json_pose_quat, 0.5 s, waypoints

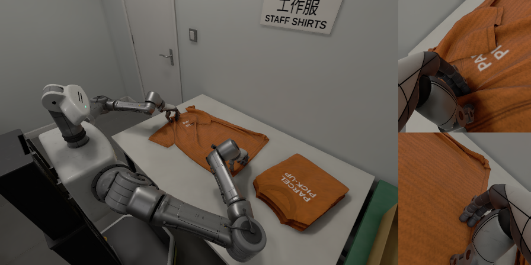R 611 -290 17, 1 0 -100, 100 3 1, 56, tips 13 14 134, 25 86 135, 7 86 135, -12 86 131. L 636 267 15, 1 0 -100, -99 15 -1, 22, tips 17 -39 130, 24 -74 133, 7 -81 134, -11 -85 132. Base. Camera 4 -648 792, 54 56 -63, 71 -70 -2
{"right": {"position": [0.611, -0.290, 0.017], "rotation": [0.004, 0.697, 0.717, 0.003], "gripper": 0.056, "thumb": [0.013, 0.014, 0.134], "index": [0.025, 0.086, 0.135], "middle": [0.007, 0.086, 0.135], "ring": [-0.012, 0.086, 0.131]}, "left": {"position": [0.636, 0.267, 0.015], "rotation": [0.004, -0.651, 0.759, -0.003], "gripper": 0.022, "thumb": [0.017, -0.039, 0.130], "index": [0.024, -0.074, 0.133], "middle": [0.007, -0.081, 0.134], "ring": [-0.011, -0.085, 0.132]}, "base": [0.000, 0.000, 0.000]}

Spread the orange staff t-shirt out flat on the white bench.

{"right": {"position": [0.619, -0.290, 0.014], "rotation": [0.003, 0.697, 0.717, 0.003], "gripper": 0.041, "thumb": [0.014, 0.021, 0.134], "index": [0.025, 0.077, 0.135], "middle": [0.007, 0.077, 0.135], "ring": [-0.012, 0.076, 0.132]}, "left": {"position": [0.644, 0.267, 0.011], "gripper": 0.000, "thumb": [0.019, -0.065, 0.120], "index": [0.022, -0.050, 0.128], "middle": [0.006, -0.060, 0.131], "ring": [-0.011, -0.067, 0.132]}}
